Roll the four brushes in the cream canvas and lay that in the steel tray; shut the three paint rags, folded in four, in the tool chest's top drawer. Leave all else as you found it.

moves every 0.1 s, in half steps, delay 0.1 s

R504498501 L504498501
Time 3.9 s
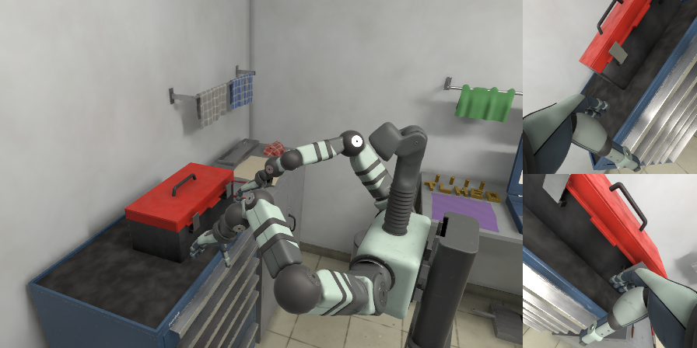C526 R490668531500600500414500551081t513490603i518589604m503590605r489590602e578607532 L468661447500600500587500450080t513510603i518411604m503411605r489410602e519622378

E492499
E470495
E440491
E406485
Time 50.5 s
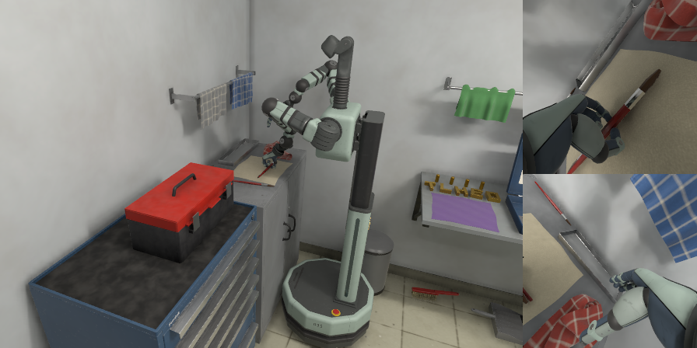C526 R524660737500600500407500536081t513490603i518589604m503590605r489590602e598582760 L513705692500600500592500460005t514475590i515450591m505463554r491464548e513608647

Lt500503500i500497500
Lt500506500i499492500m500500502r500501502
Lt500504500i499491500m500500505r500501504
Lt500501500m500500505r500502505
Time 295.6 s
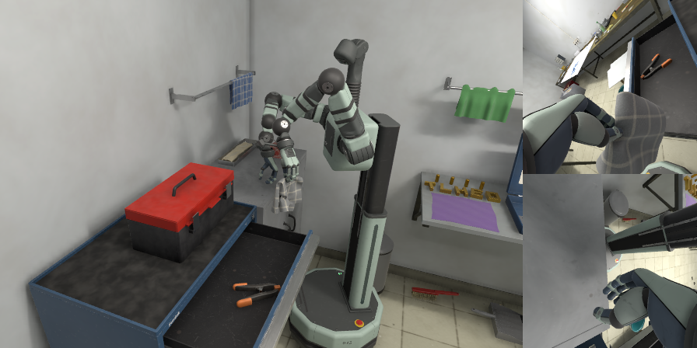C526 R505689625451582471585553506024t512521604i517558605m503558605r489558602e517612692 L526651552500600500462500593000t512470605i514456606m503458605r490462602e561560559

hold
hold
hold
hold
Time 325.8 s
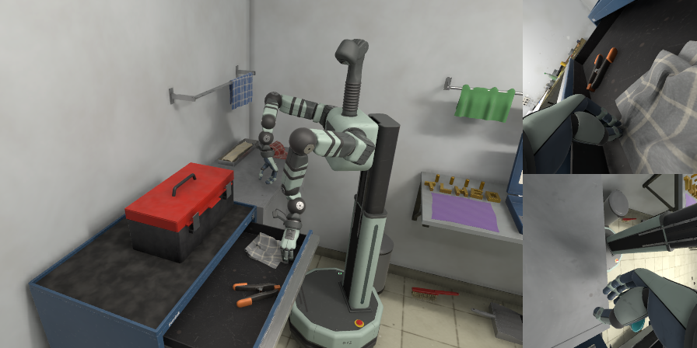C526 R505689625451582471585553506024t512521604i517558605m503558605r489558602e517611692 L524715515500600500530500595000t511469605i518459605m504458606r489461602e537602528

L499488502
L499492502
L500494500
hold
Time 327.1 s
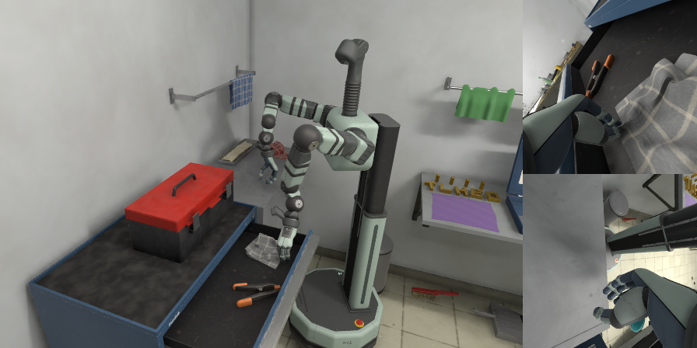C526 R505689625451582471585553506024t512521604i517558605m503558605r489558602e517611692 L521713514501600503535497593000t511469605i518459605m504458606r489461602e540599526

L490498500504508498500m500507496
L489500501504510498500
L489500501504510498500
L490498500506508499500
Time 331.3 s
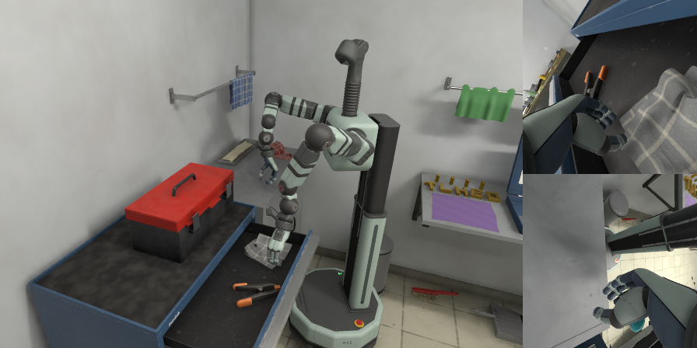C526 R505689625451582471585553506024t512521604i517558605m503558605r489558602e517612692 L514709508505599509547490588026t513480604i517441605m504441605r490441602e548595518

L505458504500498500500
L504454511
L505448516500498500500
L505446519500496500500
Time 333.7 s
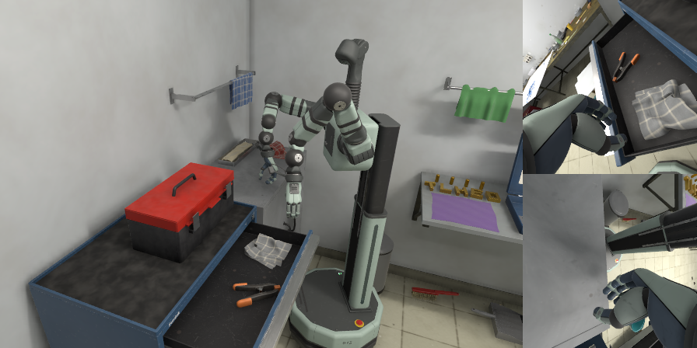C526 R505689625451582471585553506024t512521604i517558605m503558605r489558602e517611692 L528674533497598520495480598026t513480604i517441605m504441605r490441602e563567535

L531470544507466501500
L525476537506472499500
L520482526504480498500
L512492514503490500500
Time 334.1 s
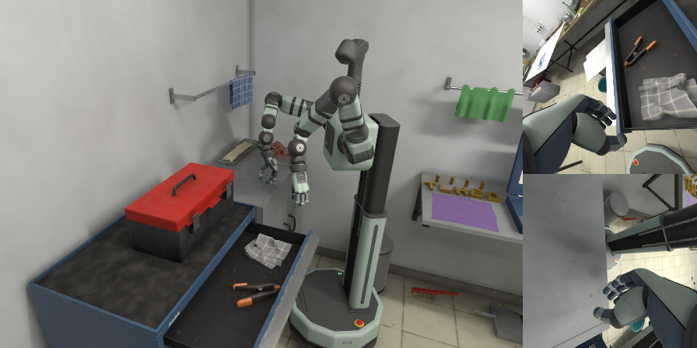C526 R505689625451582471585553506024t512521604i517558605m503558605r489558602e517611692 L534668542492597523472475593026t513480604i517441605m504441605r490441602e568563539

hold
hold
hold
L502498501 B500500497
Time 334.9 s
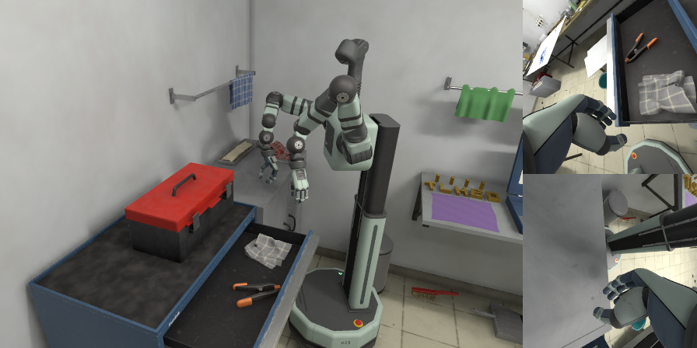C526 R505688631449582473585553502024t512521604i517558605m503558605r489558602e521611699 L531667548492597525472474592026t513480604i517441605m504441605r490441602e563562543

B506492444
B506490436
B506489430
B506489425
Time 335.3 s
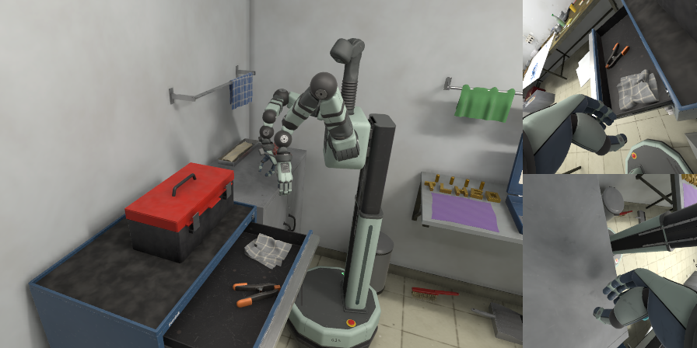C526 R505689649446582481584553490024t512521604i517558605m503558605r489558602e530611712 L518667563496597525486474596026t513480604i517441605m504441605r490441602e551562553

B507488422
B507488422
B507489425
B506490428
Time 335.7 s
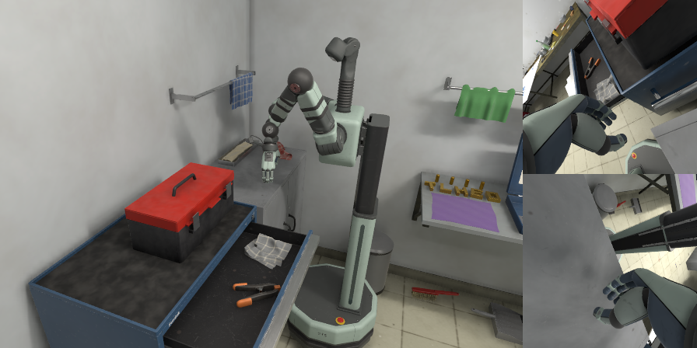C526 R511689678443582494579553470024t512521604i517558605m503558605r489558602e550611733 L505667591502597526508474596026t513480604i517441605m504441605r490441602e534562573

B505490434
B505491441
B505492450
B504494461
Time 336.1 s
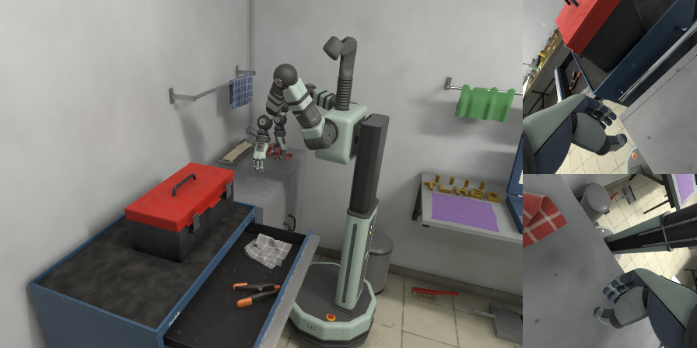C526 R522689701443582505572553455024t512521604i517558605m503558605r489558602e571611747 L498667617507597525528474593026t513480604i517441605m504441605r490441602e523562593

B502496473
B501498485
hold
hold
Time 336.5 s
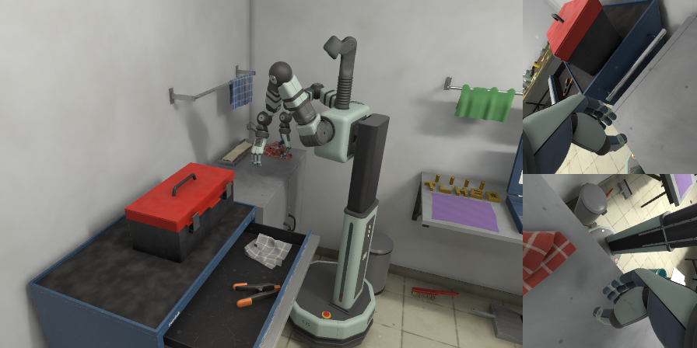C526 R528689710444582511568553449024t512521604i517558605m503558605r489558602e581611752 L497667629509597524536475590026t513480604i517441605m504441605r490441602e519562603

hold
hold
hold
hold
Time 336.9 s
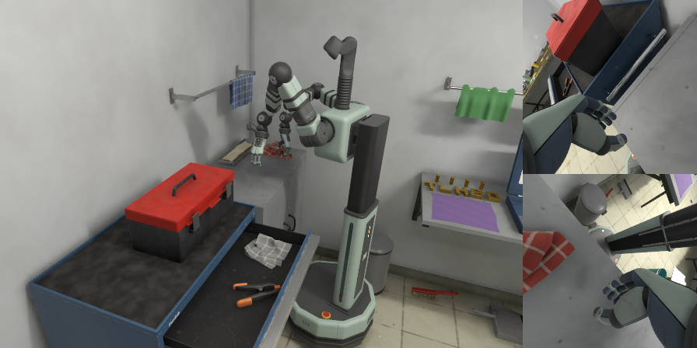C526 R528689710444582511568553449024t512521604i517558605m503558605r489558602e581611751 L497667628509597524536474590026t513480604i517441605m504441605r490441602e519562602

hold
hold
E498500
E483499
E455496
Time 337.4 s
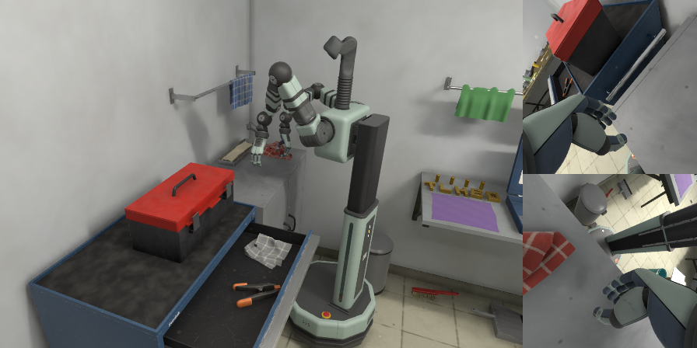C526 R528689710444582511568553449024t512521604i517558605m503558605r489558602e581611751 L497667628509597524536474590026t513480604i517441605m504441605r490441602e519562602

E422493
E398491
E393491
E408493
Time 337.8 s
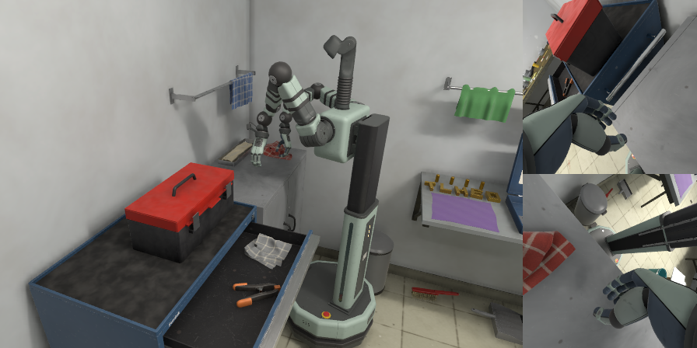C526 R528689710444582511568553449024t512521604i517558605m503558605r489558602e581611751 L497667628509597524536474590026t513480604i517441605m504441605r490441602e519562602

E439495
hold
hold
hold
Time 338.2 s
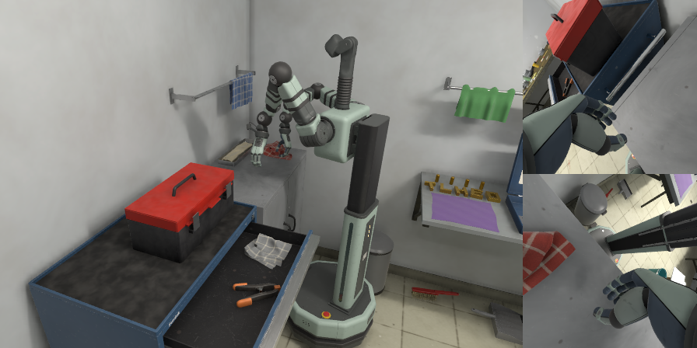C526 R528689710444582511568553449024t512521604i517558605m503558605r489558602e581611751 L497667628509597524536474590026t513480604i517441605m504441605r490441602e519562602

hold
hold
hold
R499494506501498504500t500498500i500501500m500502500r500502500 L501498507506494501500t500502500i500498500m500498500r500498500
R495488514505496509500t500495500i500505500m500505500r500505500 L499496518510488500500t500506500i500494500m500494500r500494500
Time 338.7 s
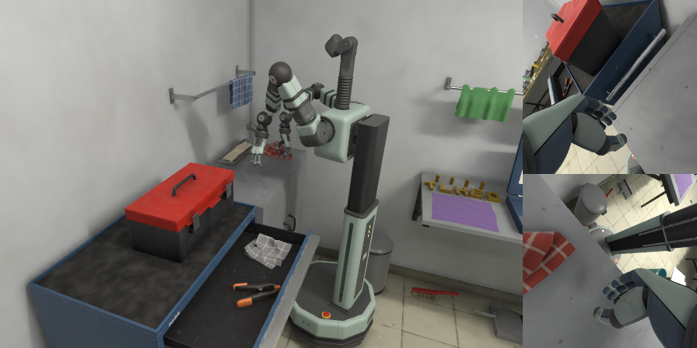C526 R528688710443582511568553449024t512521604i517558605m503558605r489558602e581611751 L497667628509597524535474590026t513480604i517441605m504441605r490441602e519562602

R492482522507494515500t500491500i500508500m500508500r500508500 L496494531514482502500t500509500i500491500m500491500r500491500
R488480527509490518500t500489500i500510500m500510500r500510500 L496494536520478502500t500510500i500490500m500490500r500491500
R487476528509490521500i500508500m500508500r500508500 L495492542522476503500
R487476528509490521500 L495492542522474503500i500497500
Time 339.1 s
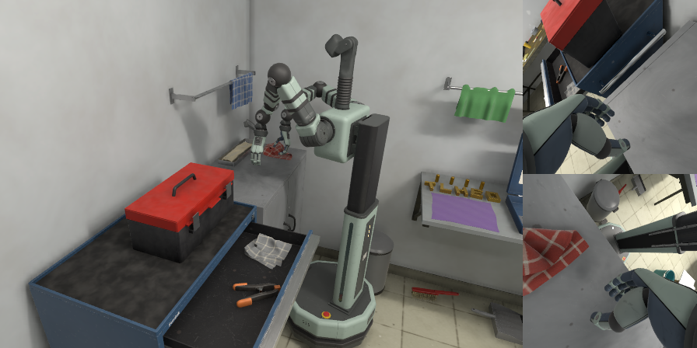C526 R524684716432573511563565457046t512510604i517568605m503568606r489569602e586609754 L495666637503592539521461590047t512491604i517430605m504430605r490430602e518563599

R487476528509490521500 L495494542522474503500
R486476531509490521500r500501500 L495494542522476503500r500499500
R486478531509490521500 L495494542522476503500
R485478530512490521500 L495494542522476503500
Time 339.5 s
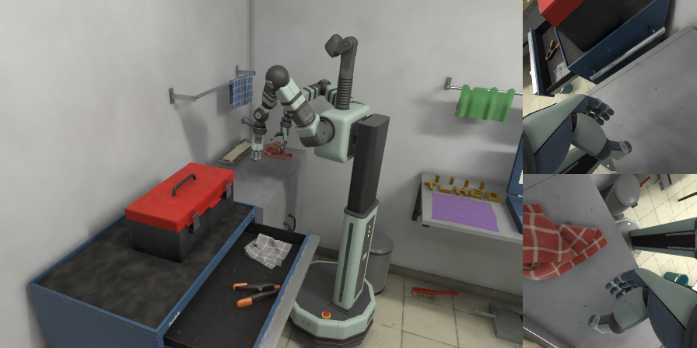C526 R520679722421561510555576466049t512508604i517570605m503570605r489571602e592607757 L493664647492584553505447585050t513492604i517430605m504429605r490429602e516565597

R485476530512490521500 L495494542522474503500
R488476530509490521500 L496494541521474501500
R488478530509490521500 L496492544521476501500
R485478530509490521500 L496492544522476503500
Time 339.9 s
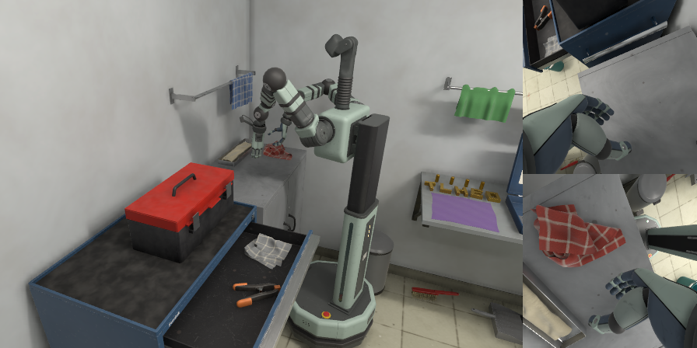C526 R517673729412547507544587476049t512508604i517570605m503570605r489571602e598607759 L491663657480575563491434575050t513492604i517430605m504429605r490429602e513567597

R485476530509490521500 L496494544522474503500
R485476530509490521500 L495496542522474503500
R485478530509490521500 L495494542522476503500
R486478531509490521500 L495494542522476503500
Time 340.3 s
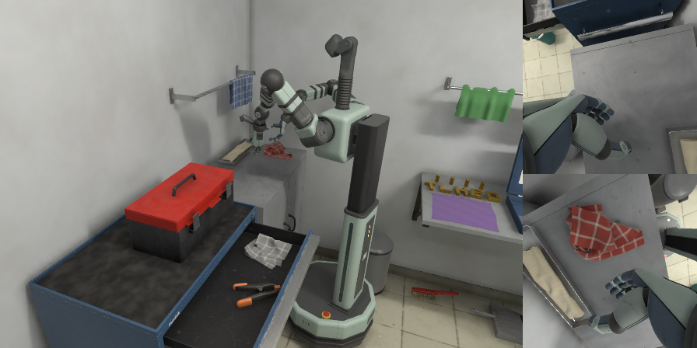C526 R513669734406534503533593484049t512508604i517570605m503570605r489571602e603608761 L489662665467564569481424562050t513492604i517430605m504429605r490429602e511568598

R485476530509490521500 L494492545522476503500
R485478530509492521500 L495494542521478504500
R487478528510494523500e523522507 L495490539522482508500
R488478527510494523500e526524507 L495488539522488516500
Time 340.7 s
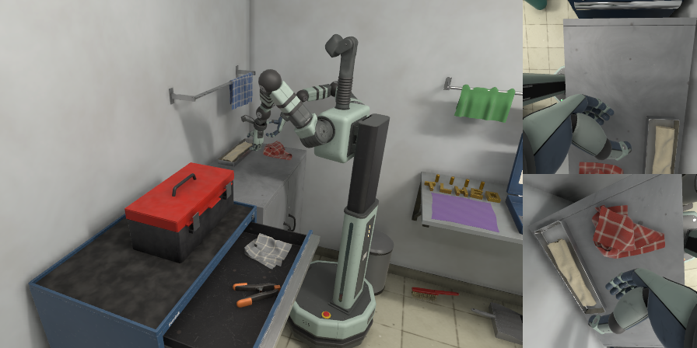C526 R509663742401517499517598493049t512508604i517570605m503570605r489571602e611612764 L486660676452550572474413542050t513492604i517430605m504429605r490429602e509569603

R491478525510496523500 L496484536522494521500
R493478526508500524500 L494482535520498525500
R493482523508500524500 L494480535521498527500
R493482523508500524500 L494480535521498527500
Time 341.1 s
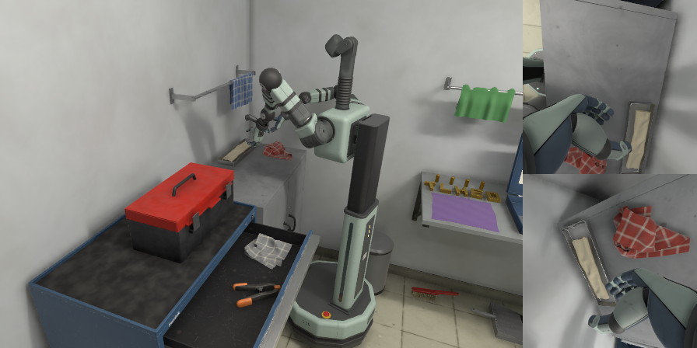C526 R507659747400502498502600499049t512508604i517570605m503570605r489571602e616615765 L485656684443532576487405530050t513492604i517430605m504429605r490429602e510569607

R491480525510500523500 L494482535519500528500
R493480526510500523500 L494482535519500528500e499508547
R493480523508500524500 L494482535520500525500e474528538
R493480523508500524500 L494482538520500525500e433568525
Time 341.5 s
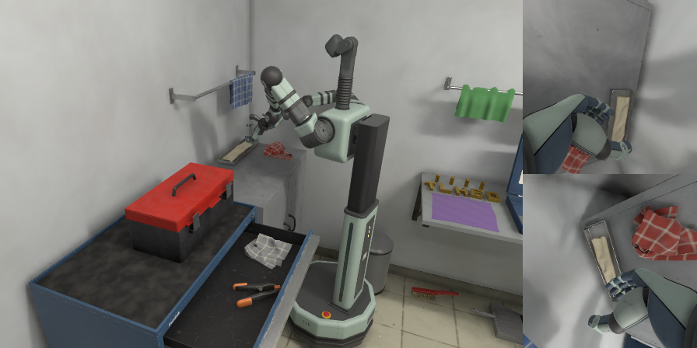C526 R505654753401485497485599506049t512508604i517570605m503570605r489571602e620619765 L483651692439508579507401515050t513492604i517430605m504429605r490429602e511569617

R490480523508500524500 L493482536521500527500e411604519
R488480524508500524500 L487482533522498528500e420616524
R490480523508500524500 L487480533522498528500e442608530
R493480523510500523500 L491478535521498527500e465586533
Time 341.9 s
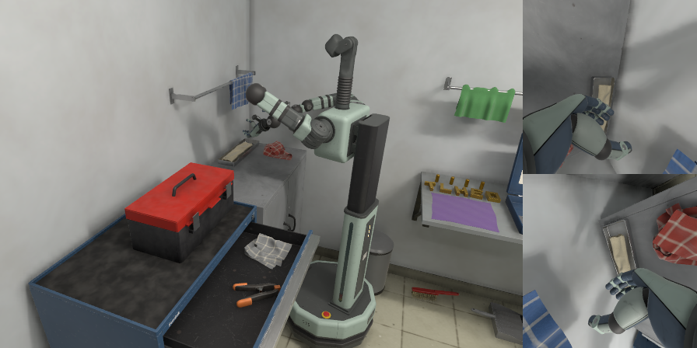C526 R502650758405468496468594511049t512508604i517570605m503570605r489571602e623623766 L481647700439484578526404501050t513492604i517430605m504429605r490429602e496587622

R493480523510500523500 L496480536521500527500e486560537
R494478525508500524500 L496480536519500528500e497540538
R493480523508500524500 L494480535519500528500e500532533
R490480523510500523500 L494482535521500527500e503520526
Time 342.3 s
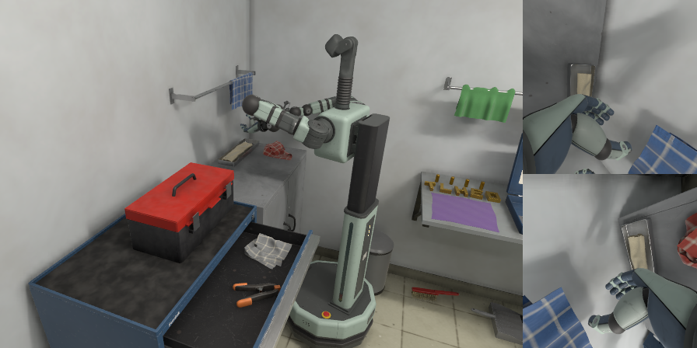C526 R501645764412453493453586517049t512508604i517570605m503570605r489571602e623627766 L479642709445461574545412488050t513492604i517430605m504429605r490429602e491601629

R491484517506500518500 L495486526517500522500e507502522
R496486511505500513500 L497488515512498516500e512492519
R500492503 L502492506506500508500e510488513
hold
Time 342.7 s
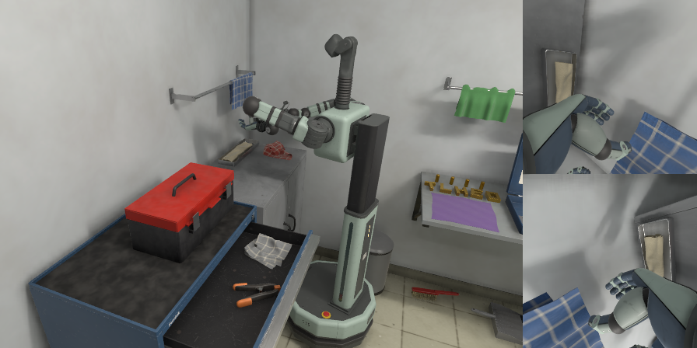C526 R499642768418443490443579521049t512508604i517570605m503570605r489571602e621630765 L477639715451446568558421479050t513492604i517430605m504429605r490429602e492603634

hold
hold
hold
hold
R499498496 L503498495
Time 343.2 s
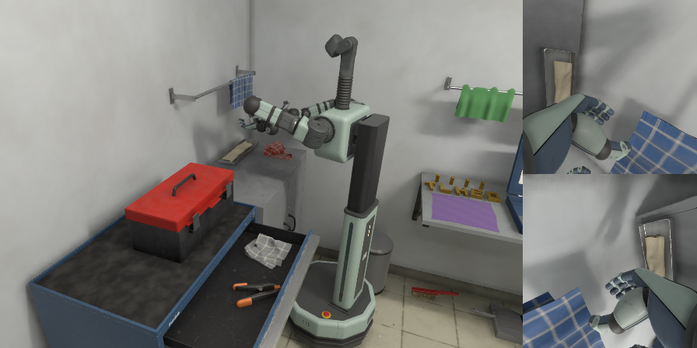C526 R499642768418443490443579521049t512508604i517570605m503570605r489571602e620631765 L478639715451446568558421479050t513492604i517430605m504429605r490429602e493603634

R496498495
hold
R499498496
hold
hold
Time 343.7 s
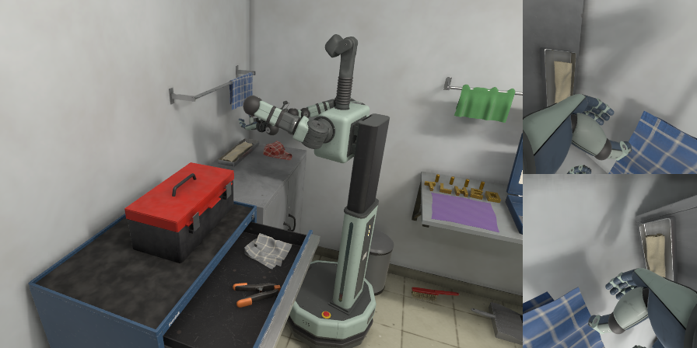C526 R499642768418443490443579521049t512508604i517570605m503570605r489571602e620631765 L478639714451446568558421479050t513492604i517430605m504429605r490429602e492603634

R494496499 L496496498
R484492502 L488492501
R474490505 L479488506e526446507
R468488507 L471486508e525448503
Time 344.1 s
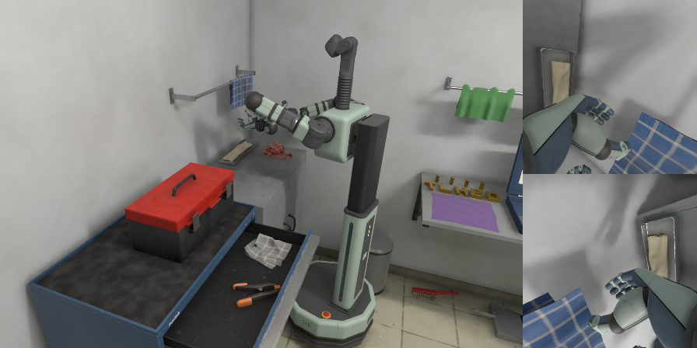C526 R496641769418443490442579521049t512508604i517570605m503570605r489571602e618631765 L476638715451446568558421478050t513492604i517430605m504429605r490429602e494599635

R468486507 L469482509e523458500
R471484505 L472478507e515472496
R477480503 L481478505e507482492
R482476504 L485478504e505486493
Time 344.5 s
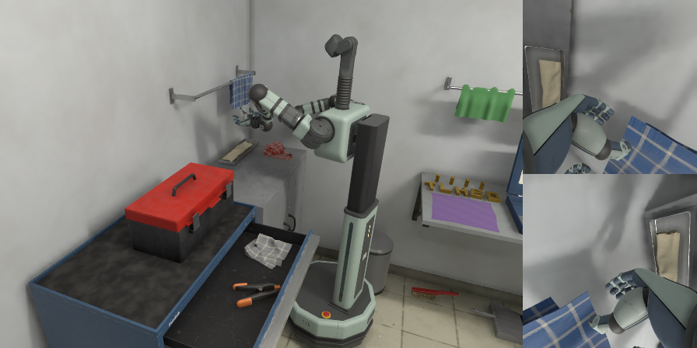C526 R490638771418443490443579521049t512508604i517570605m503570605r489571602e612630765 L469634718451445568558421478050t513492604i517430605m504429605r490429602e498590634

R487478503 L488478501
R490478503 L488478501
R490478500 L488478501
R488478501 L491478502
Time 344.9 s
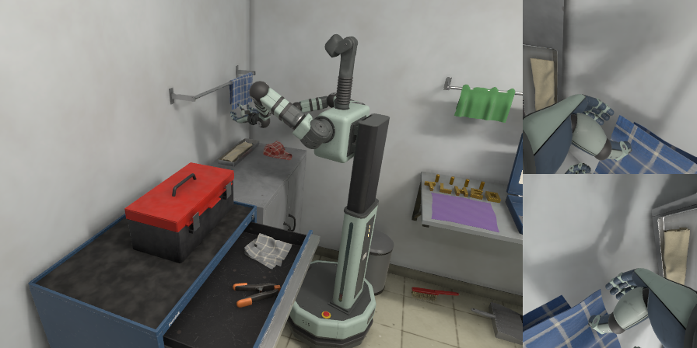C526 R487634772418443490442579521049t512508604i517570605m503570605r489571602e609628764 L466630719451446568558421478050t513492604i517430605m504429605r490429602e500587632

R491482502 L493482501
R494486499 L494488499
L496492498
L500496497
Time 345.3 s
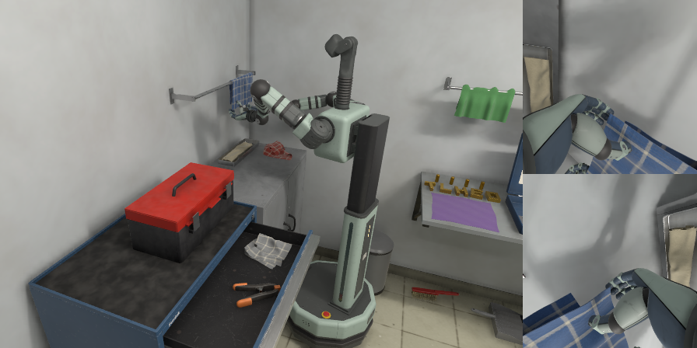C526 R485631772418443490443579521049t512508604i517570605m503570605r489571602e607626764 L464627719451446568558421478050t513492604i517430605m504429605r490429602e500585631

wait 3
R500498497
Rt500504500i500497500m500496500r500497500 Lt500495500i500504500m500503500r500503500
Rt500506500i500495500m500495500r500495500 Lt500494500i500506500m500505500r500505500
Rm500495500 Lm500505500r500505500
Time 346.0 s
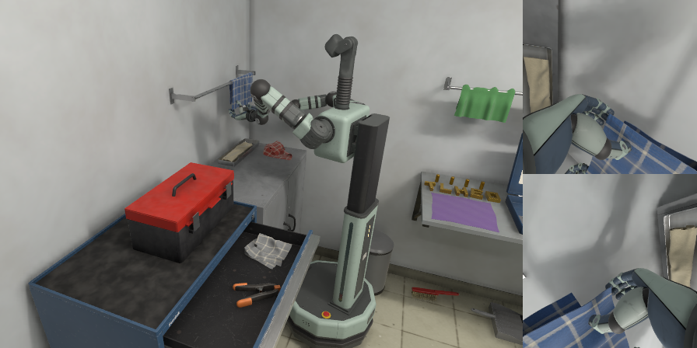C526 R485631773418443491443579521044t512511604i517568605m503567606r489568602e607626764 L464626719451446568558421478044t513489604i517433605m504432605r490431602e501585631

Rt500505500i500495500m500495500r500495500 Lt500495500i500505500m500505500r500505500
Rt500504500i500495500m500494500r500495500 Li500505500m500505500r500505500
Rt500504500i500495500m500494500r500494500 Lt500496500m500505500r500505500
Rt500503500i500494500m500494500r500494500 Lt500497500i500504500m500505500r500505500
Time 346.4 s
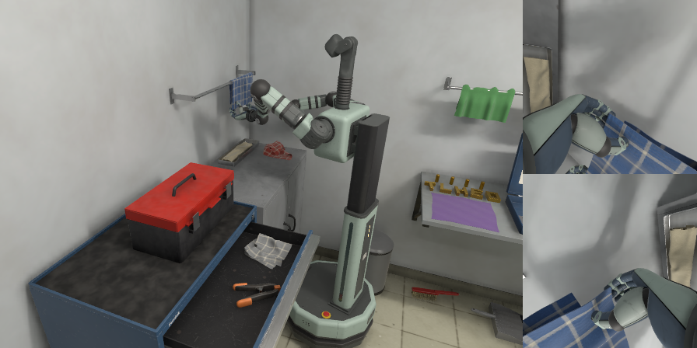C526 R485631773418443491443579521032t512516604i517562605m503560606r489562602e607626764 L464626719451446569558421478033t513484604i517439605m504438605r490438602e501585631

Rt500504500i500494500m500494500r500494500 Lt500496500i500504500m500505500r500505500
Ri500494500m500494500r500494500 Li500504500m500505500r500505500
Rt500504500i500494500m500494500r500494500 Lt500496500i500504500m500505500r500505500
Rt500504500i500494500m500494500r500494500 Li500504500m500505500r500505500
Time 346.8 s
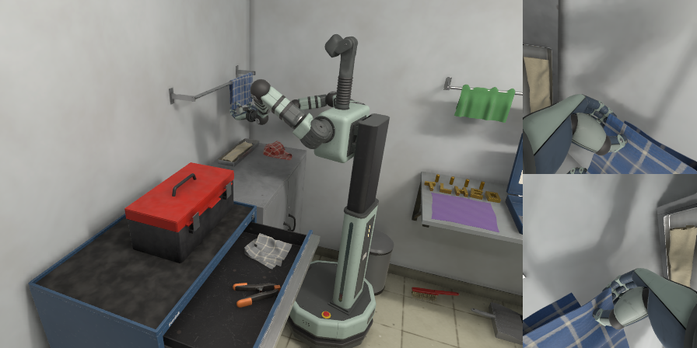C526 R485631773418443490443579521021t512520604i517554606m503553606r489555603e607626764 L464626719451446569558421478024t513480604i517443605m504444605r490444602e501585631

Rt500504500i500494500m500494500r500494500 Lt500496500i500504500m500505500r500505500
Rt500504500i500494499m500494499r500494500 Lt500496500i500504500m500505500r500505500
Rt500504500i500494499m500494499r500494500 Lt500496500i500504500m500505500r500505500
Rt500504500i500495500m500494500r500494499 Lt500496500i500504500m500505500r500505500
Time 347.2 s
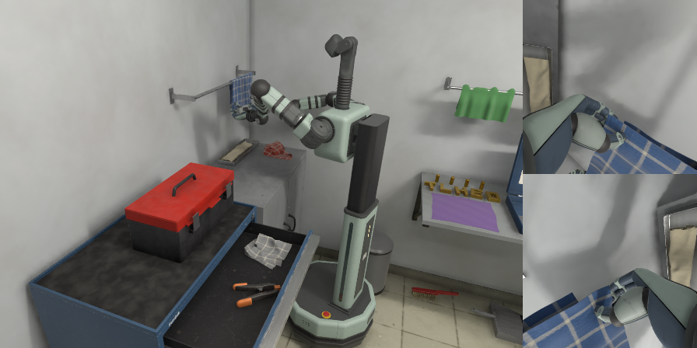C526 R485631773418443490443579521009t513525604i517547605m503546605r489547603e607626764 L464626719451446569558421478014t513476604i517448605m504450605r490450602e501585631

Rt500505500i500496500r500494499 Lt500496500i500505500m500505500r500505500
Rt500505500i500496500m500495500r500494500 Lt500496500i500505500m500505500r500505500
Rt500505500i500495499m500495500r500495500 Lt500496500i500505500m500505500r500505500
Rt500505500i500495499 Lt500496500i500505500m500505500r500505500
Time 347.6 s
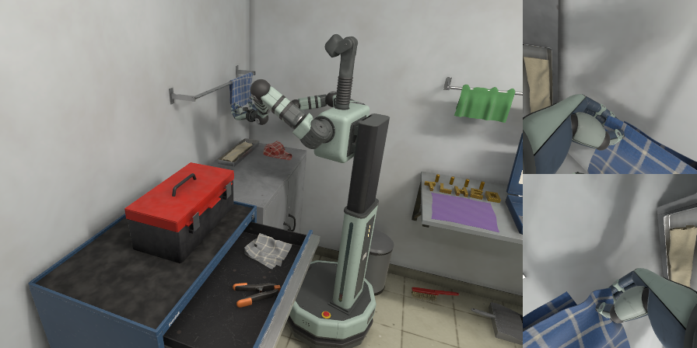C526 R485631773418443490443579521000t513529605i517543605m503541606r489541602e607626764 L464626719451446569558421478005t513472604i517453605m504455606r490455602e501585631

Rt500506500 Lt500496500i500505500m500506500r500506500
Rt500507500 Lt500495500i500505499
Lt499495500i500506498
Rt500508497i499495498m500497498 Lt500493500
